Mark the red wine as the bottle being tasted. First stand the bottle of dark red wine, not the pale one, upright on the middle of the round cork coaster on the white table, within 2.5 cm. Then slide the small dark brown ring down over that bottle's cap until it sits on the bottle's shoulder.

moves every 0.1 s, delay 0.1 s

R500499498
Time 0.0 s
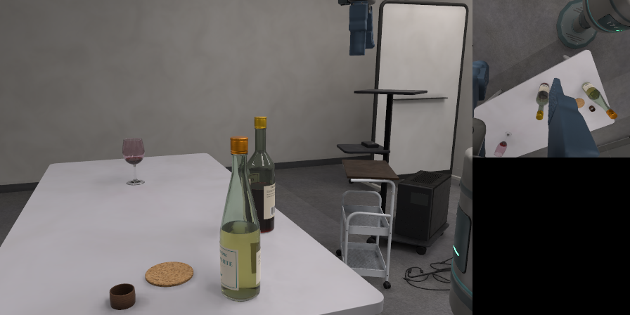C512 R567494490500600499453500412090e609390415

R495500500
R486503503500501500493
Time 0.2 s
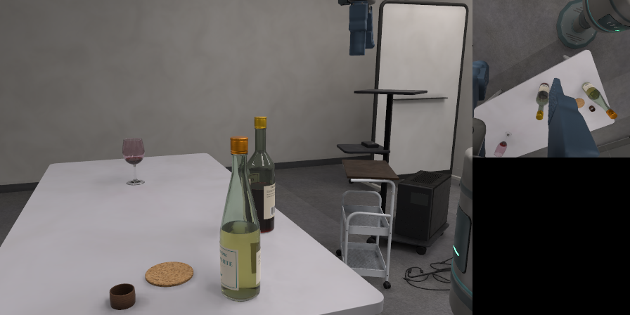C512 R566494490500600499453500412090e609390415

R473506508500503500500
R462508512500504500494
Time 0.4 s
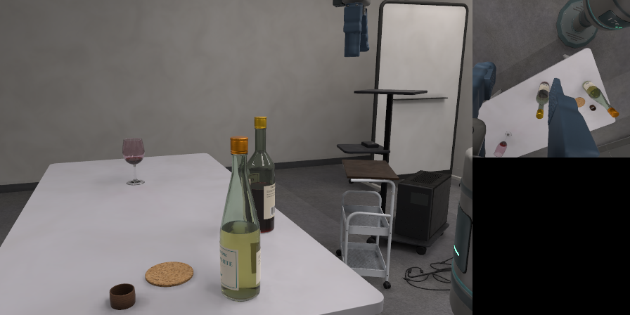C512 R558496493501600499450500413079e606391419

R455509513501505500500
R453510513501507501493
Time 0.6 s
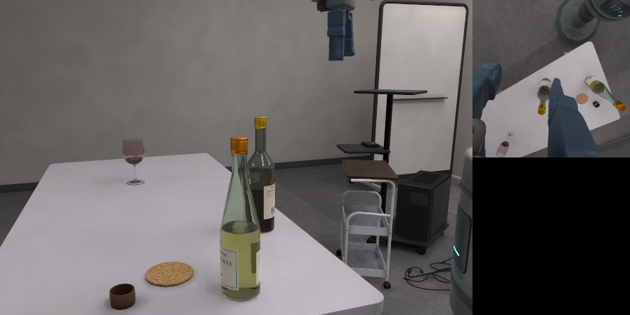C512 R548498496501600499447500415073e600393424

R453511513501508501500
R452511514500508501493
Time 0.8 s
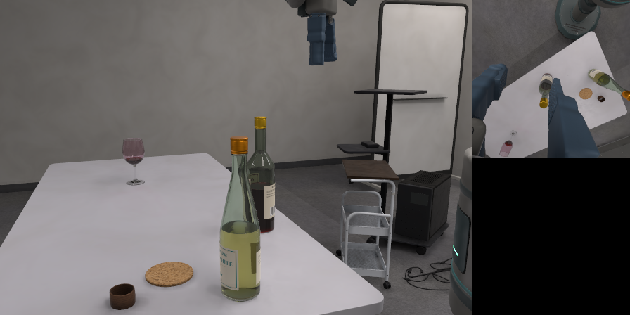C512 R541500499501600499443500418070e594397430

R452512514500507501500
R453515514501507501496
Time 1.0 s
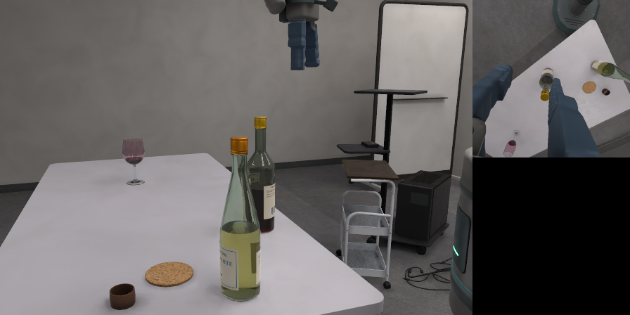C512 R528504503501600499438500422059e587401435

R457518513501507501500
R462520511501506501497
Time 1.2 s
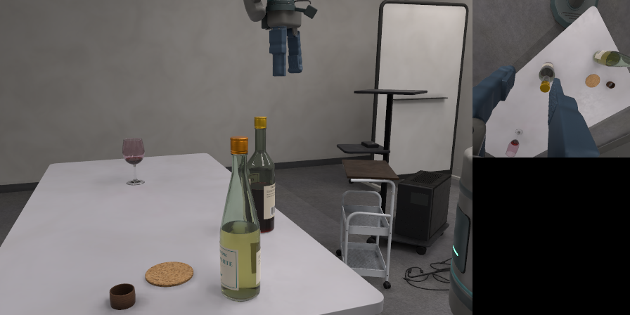C512 R519508506501600499434500425056e580406440

R469523509501505502500
R477526506501504502500
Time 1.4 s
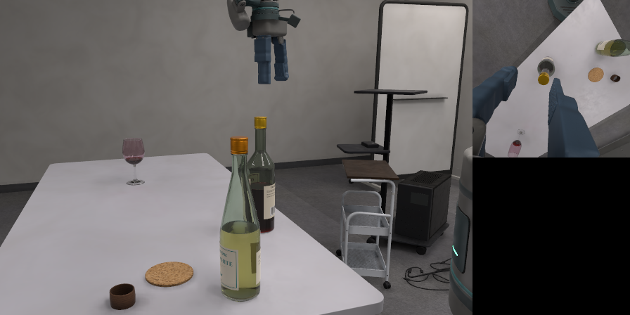C512 R514512508501600499432500427056e574411444

R486525503501503501500
R493521501
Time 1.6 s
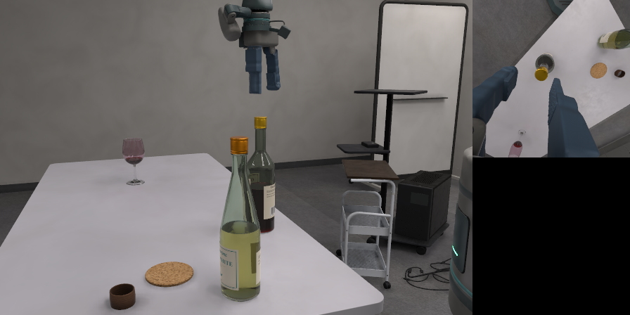C512 R510520509501600500430500429056e571415446

R498513500
R500505499
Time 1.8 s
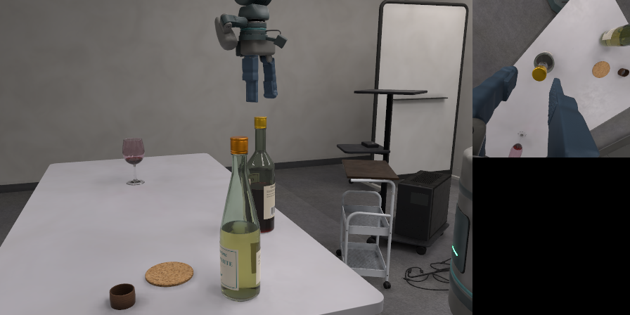C512 R509522509500600500430500429056e570416447

hold
hold
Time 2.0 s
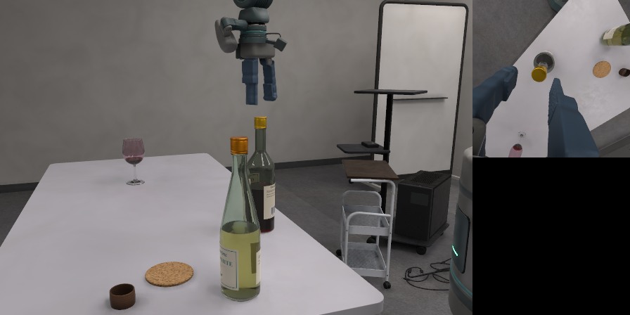C512 R509522509500600500430500429056e570416447

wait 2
R501498499
R501497498
hold
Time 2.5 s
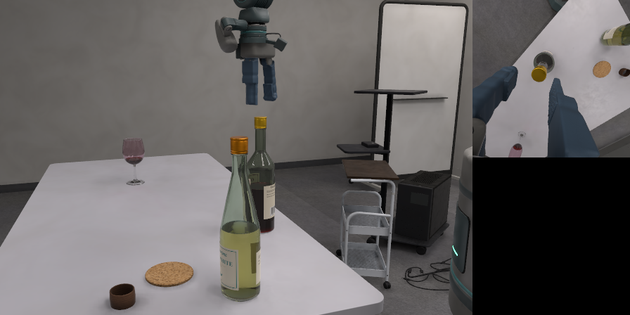C512 R509522509500600500430500429056e570416447

hold
hold
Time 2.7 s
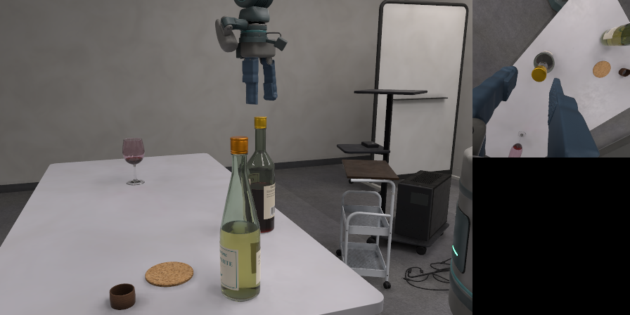C512 R509522509500600500430500429056e570416447

R502506499
R503514500500500500497
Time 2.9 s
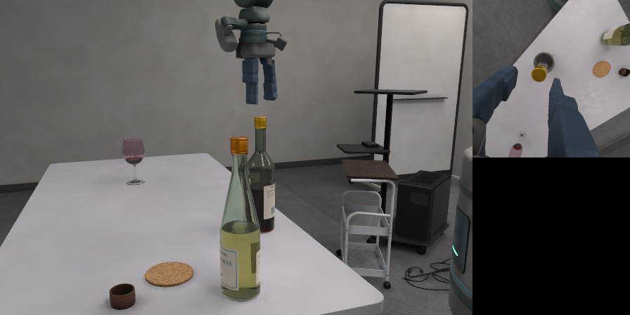C512 R510523509500600500430500429056e570416447

R503521501
R503524501500500500495
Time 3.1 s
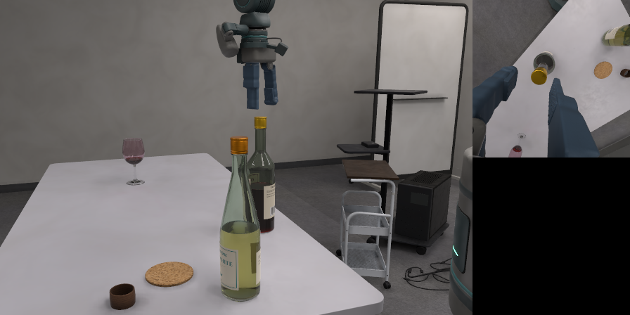C512 R510528509500600500430500429056e569418448

R503522501
R503519501
